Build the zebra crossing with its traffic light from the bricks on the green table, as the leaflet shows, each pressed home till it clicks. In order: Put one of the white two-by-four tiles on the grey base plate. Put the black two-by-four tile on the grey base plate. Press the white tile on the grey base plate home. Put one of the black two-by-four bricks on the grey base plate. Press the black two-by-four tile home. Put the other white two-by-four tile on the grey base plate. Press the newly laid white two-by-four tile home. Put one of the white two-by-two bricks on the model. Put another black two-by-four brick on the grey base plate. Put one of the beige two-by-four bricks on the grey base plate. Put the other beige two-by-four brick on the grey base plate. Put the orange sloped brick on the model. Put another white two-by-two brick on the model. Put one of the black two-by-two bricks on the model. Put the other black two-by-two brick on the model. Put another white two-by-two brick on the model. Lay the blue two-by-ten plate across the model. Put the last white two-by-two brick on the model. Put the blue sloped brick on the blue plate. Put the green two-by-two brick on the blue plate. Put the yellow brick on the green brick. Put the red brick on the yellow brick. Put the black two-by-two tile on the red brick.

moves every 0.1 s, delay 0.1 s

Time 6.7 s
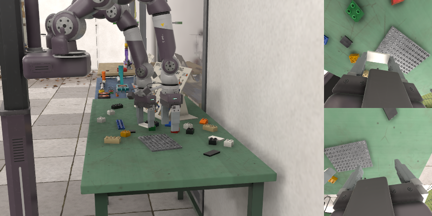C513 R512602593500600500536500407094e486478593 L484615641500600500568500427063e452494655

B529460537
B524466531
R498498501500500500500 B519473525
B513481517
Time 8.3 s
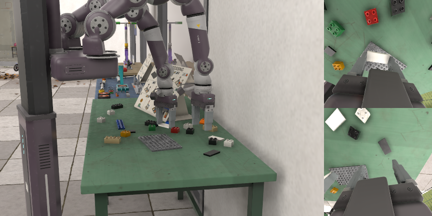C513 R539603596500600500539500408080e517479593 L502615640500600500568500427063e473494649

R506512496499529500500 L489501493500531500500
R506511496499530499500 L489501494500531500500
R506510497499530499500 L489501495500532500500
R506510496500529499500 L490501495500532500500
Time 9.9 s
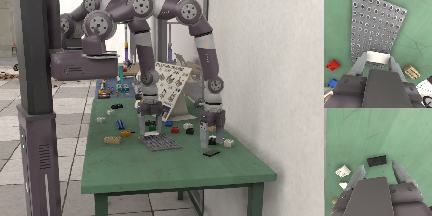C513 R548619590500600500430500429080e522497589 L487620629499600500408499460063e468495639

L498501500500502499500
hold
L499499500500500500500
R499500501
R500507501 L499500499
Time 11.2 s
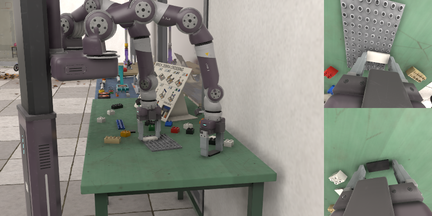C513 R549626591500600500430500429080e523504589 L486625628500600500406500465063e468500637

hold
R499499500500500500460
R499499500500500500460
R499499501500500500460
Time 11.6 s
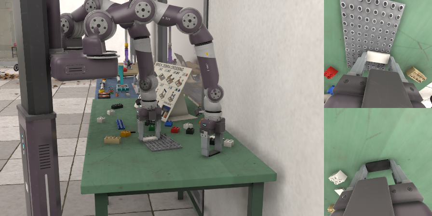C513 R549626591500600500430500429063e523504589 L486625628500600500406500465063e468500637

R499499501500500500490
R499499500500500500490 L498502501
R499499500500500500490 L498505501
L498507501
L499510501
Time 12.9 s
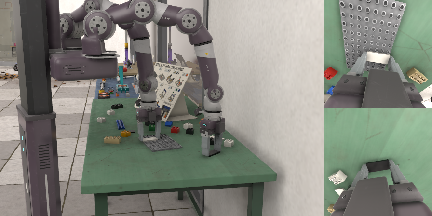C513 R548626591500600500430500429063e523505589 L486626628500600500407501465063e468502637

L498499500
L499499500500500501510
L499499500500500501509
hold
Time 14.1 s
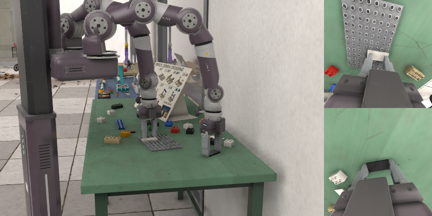C513 R549626591500600500430500429063e523504589 L486623628500600500406500465022e468499637

hold
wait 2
L499504500
L499508500499500500500
L499507500
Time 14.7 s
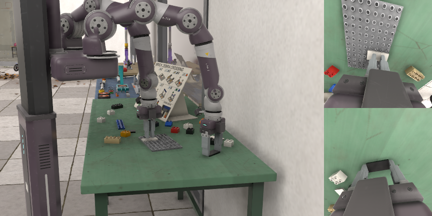C513 R549626591500600500430500429063e523504589 L486624628500600500406500465013e468500637

L499506501
L499507501
L499508501
L499509501
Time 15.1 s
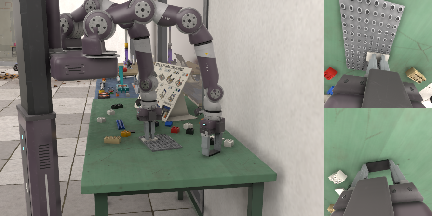C513 R548626591500600500430500429063e523505589 L486626628500600499407500465013e468501637

hold
hold
R499489501 L498493503
R494480503 L496479509500499500535
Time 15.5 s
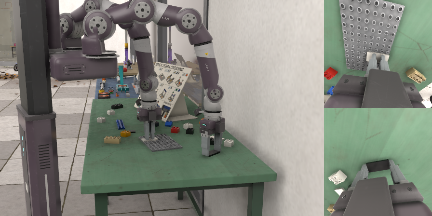C513 R548626591500600500430500429063e523505589 L486626628500600500407500465013e468501637

R477481512500503500500 L491476528500494499500
R459486521500507500500 L483484547500488499500
R451491526500510500500 L479492558500485500500
R448496527500511500500e494490527 L479497562500483500500e496495547
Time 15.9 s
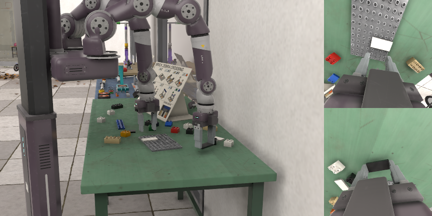C513 R539620596501600500426500433063e521495593 L483618639500600499410500456048e468492645

R447499527500512500500e495495532 L479499562500480501500e485499552
R447499526500513501500e498499519 L478500562500479501500e481500553
R448499527500513501500e498500515 L476500562500478500500e482501553
R447500527499512500500e496503519 L477501562500478500500e485501552
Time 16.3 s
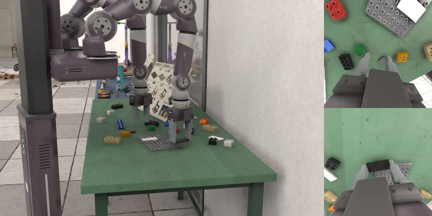C513 R516618607500600500415501447063e518492607 L474617666500600499426499432048e462491667

R448502527499510499500 L477501562500477500500e487501553
R453503526499509499500 L477501563500476500500e489500554
R467506517500506500500 L476501562501475500500e491500554
R481509509501503501500 L476501562501475500500e492500556
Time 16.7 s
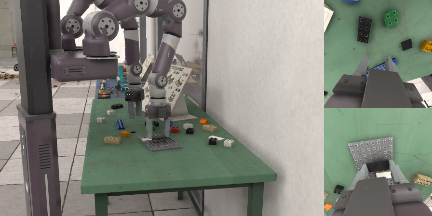C513 R494619618501600499408501462063e508495627 L465617693500600499454499411048e453491689

R492507504e491507505 L477501561501475500500e493500558
Re493501498 L476501560501475500500e491500557
R499500499 L476501560501475500500
L476501559501476500500
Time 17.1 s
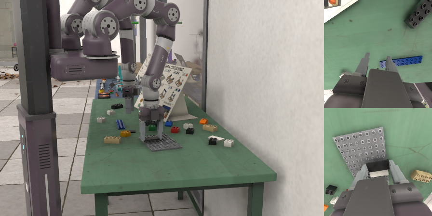C513 R489622621500600500407500464063e504498631 L456618720501600499490499400048e446491712

L476501560501476501500
L477500561501476501500
L478500561501477501500
L478499560501479501500
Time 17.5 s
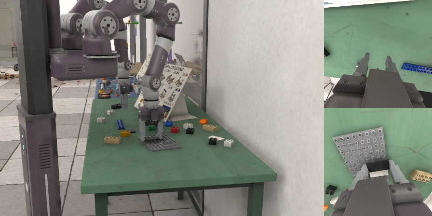C513 R489622621500600500407500464063e504498631 L447619747501600499527499404048e436494729

L479499561501479500500
L479499561501480500500
L479499559501482501500e483521524
L481499555501484501500
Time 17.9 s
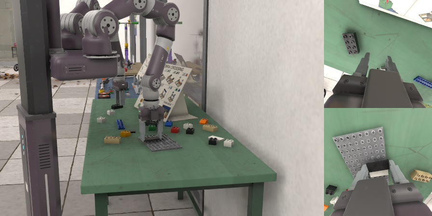C513 R489622621500600500407500464063e504498631 L438619773501600499555498417048e425502739

L485499541501489500500
L490498528502493500500
L495498514
hold
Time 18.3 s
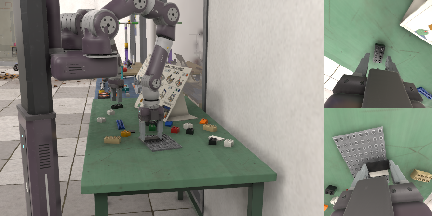C513 R489622621500600500407500464063e504498631 L432619792501600499569499428048e419511745

hold
hold
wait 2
R500500498 L500499498
hold
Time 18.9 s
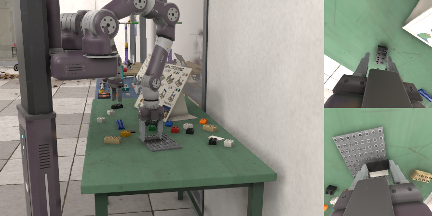C513 R489622621500600500407500464063e504498631 L431619793500600500570500428048e419512745

hold
hold
R501502500 L501505493500499500500
R502504502 L503511489
R502504501500501500500 L502516491
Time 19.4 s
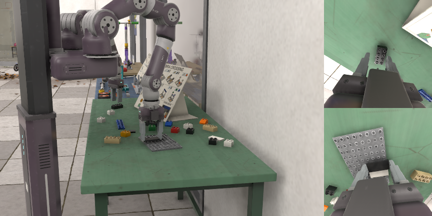C513 R490622621500600500407500464063e504499631 L432620792500600500570500429048e420512745

R501503500 L501517496
R500502499500500500500 L500511499500500500500
R499501499
hold
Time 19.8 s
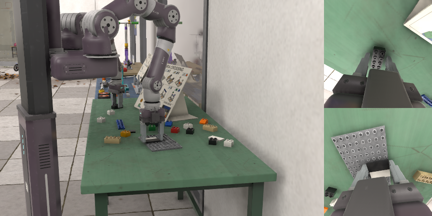C513 R490624622500600500406500465063e504500631 L432627790500600500570500429048e420518745

hold
hold
R500503499 L500499499500500500460
R499506499 L499499499500500500460
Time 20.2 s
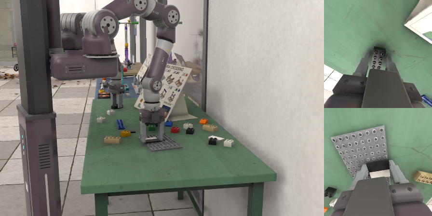C513 R490624622500600500406500465063e504500631 L432627790500600500570500429046e420518745

R499509499 L500499499500500500469
R500511499 L500499499
hold
R500510499
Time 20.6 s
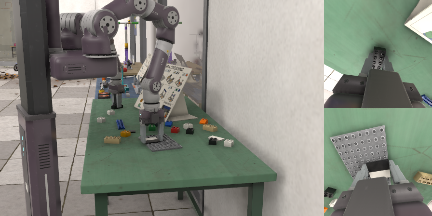C513 R490625622501600500406501465063e504501631 L432627790500600500570500429031e420518745

hold
hold
R500505499
R499500499
R499499499
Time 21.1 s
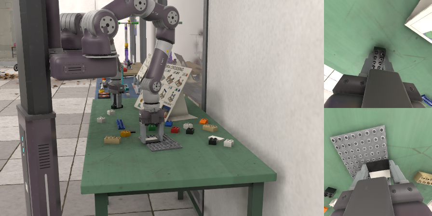C513 R490625622501600501406501465063e504501631 L432627790500600500570500429031e420518745

R499499499499500501510
R499500499500500501509
R500499499500500500500
R500495499
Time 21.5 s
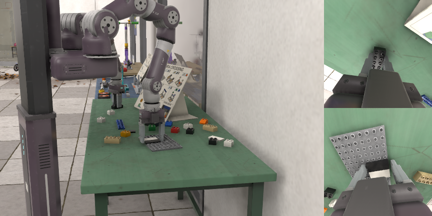C513 R490625622500600500406500465072e504501631 L432627790500600500570500429031e420518745

R500491499
hold
R500498499
hold
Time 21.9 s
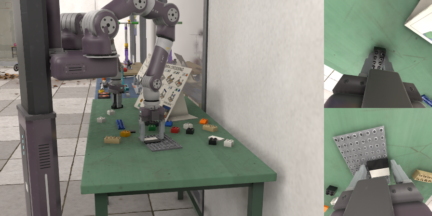C513 R490623622500600500406500465072e504498631 L432627790500600500570500429031e420518745

R499499499500500500460
R499499499500500500460
R500500499500500500460
R500500499500500500481
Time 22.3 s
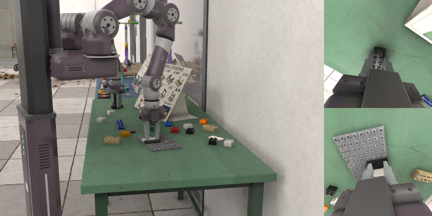C513 R490622622500600500406500465032e503498631 L432627790500600500570500429031e420518745

hold
hold
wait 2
R500504498501500500500
R500507498
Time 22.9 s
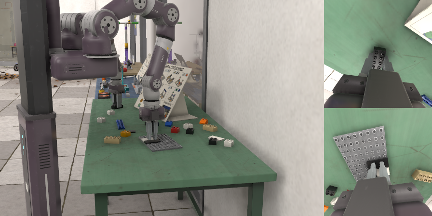C513 R490623622500600500406500465013e503498631 L432627790500600500570500429031e420518745

R499507499
R499506499
R499507499
R499508499
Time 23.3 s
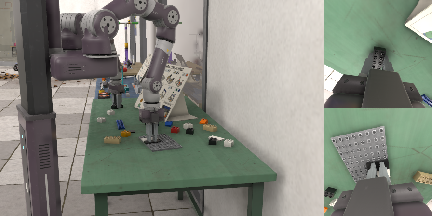C513 R490625621501600500406501465013e504500631 L432627790500600500570500429031e420518745

R499509499
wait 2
R501494500
R505480501500498501540
R520478504500487501540
